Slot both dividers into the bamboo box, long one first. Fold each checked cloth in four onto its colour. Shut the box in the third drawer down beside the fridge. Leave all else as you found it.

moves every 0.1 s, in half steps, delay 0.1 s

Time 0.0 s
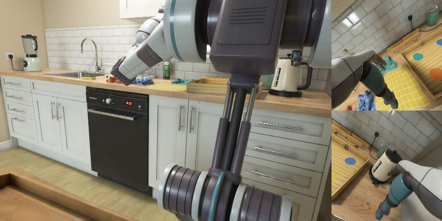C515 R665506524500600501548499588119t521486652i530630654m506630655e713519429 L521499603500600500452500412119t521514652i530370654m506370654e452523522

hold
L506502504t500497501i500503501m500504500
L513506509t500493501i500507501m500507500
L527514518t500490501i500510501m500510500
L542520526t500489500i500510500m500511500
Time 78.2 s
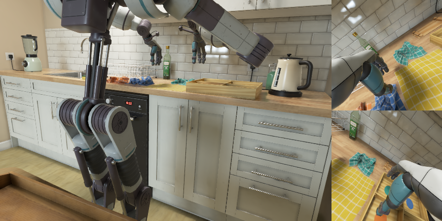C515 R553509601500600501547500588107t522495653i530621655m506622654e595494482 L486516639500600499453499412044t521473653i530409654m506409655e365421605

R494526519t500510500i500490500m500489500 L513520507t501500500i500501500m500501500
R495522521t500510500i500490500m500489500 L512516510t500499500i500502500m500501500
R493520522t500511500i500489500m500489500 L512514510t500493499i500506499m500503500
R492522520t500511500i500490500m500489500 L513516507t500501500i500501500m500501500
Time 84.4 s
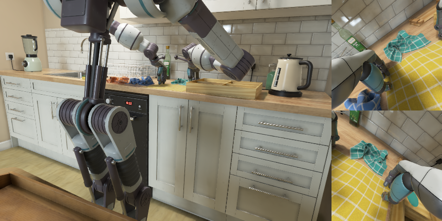C515 R550549621501600502548498588018t521537653i530574654m506577654e581510490 L497551647501600502452502412018t521465654i530427655m506427654e383441612

Rt500505500i500495500m500495500 L499508503t501493500i500506500m500505500
Rt501506500i500495500m500495500 L498508501t501492499i500506500m500505500
R502508499t500507500i500495500m500495500 Lt501491499i500506500m500505500
Rt500507499i500495500m500495500 L499508503t501491499i500506499m500505500
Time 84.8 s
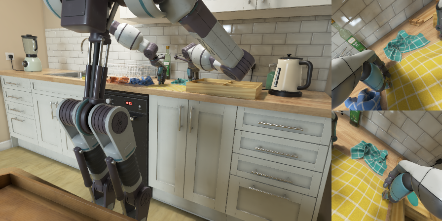C515 R549549620501600502548498588010t521540654i530569655m506571654e581510490 L497551647501600502452502412008t521461654i530433655m506432655e382441611

Rt500508499i500495500m500495500 Li500506499m500505500
Rt500508499i500494500m500495500 Lt500493499m500505499
Ri500495499m500495500 Lt500494500m500504500
Rt500506500m500495500 Lt500493500m500502500
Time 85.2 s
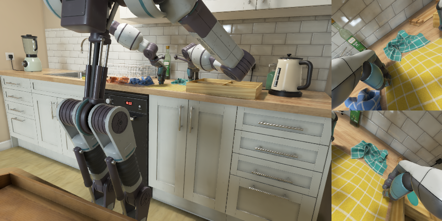C515 R549549620501600502548498588000t521546654i530563655m506565655e581510489 L497551647501600502452502412000t521455654i530438655m506438654e382441611

Rt500507500m500496500 Lt500493499
Rt500508499 Lt500490499
Rt501509497i500497499m500499499 Lt501486495i499508497m500503498
R504508503t502519493i499489496m500495497 Lt503476491i499515494m501506497
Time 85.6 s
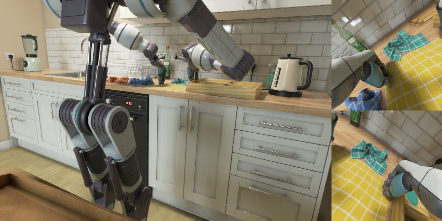C515 R549549620501600502548497588000t521549654i530563655m506561655e581510489 L497550647501600502452502412000t521451655i530438655m506440654e382441611

Rt503528488i499482492m501492495 L500508504t504468486i498521491m501509495
Rt504530487i498479491m501491495 Li498520491
Ri496481491 Lt504470487
Ri494485493m500492496
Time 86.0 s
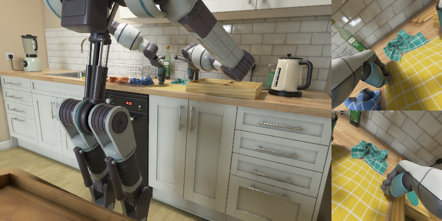C515 R549549620501600502548497588000t521554652i534559654m506559653e581510489 L497551647501600502452502412000t520449654i531440654m506442653e382441611

Ri495483492
hold
Ri501480491
Ri497482492
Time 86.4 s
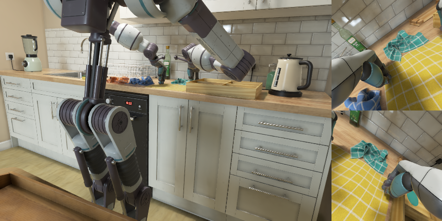C515 R550549620501600503548497588000t519555652i533560654m505560654e581510489 L497551647501600502452502412000t520449653i531439654m506442653e382441611

hold
hold
Ri501480491
hold
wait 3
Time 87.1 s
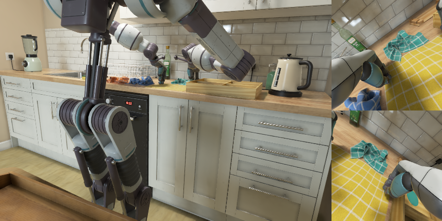C515 R550549620501600503548497588000t518554652i528562655m505560654e581510489 L497551647501600502452502412000t520449653i531439654m506442653e382441611

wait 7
R501498502498500501500 L499500503
R501490502496500502500 L499492503498500501500
R499484503 L500486504496500502500
R498484501496500502500t507526489 L501484502
R499492498 L499492498498500501500
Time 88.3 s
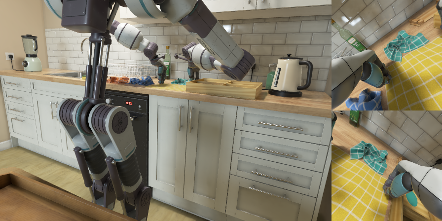C515 R550547621500600501548499588000t518554652i528562655m505560654e582509490 L497549648500600501452501412000t520449653i531439654m506442653e382439611

hold
Rt504497501i502502500m501504501 L501500502t501500500i500496500m500494501e504492500
Lm499493501
Rt503497501m501504501 Lt500501499i500496500
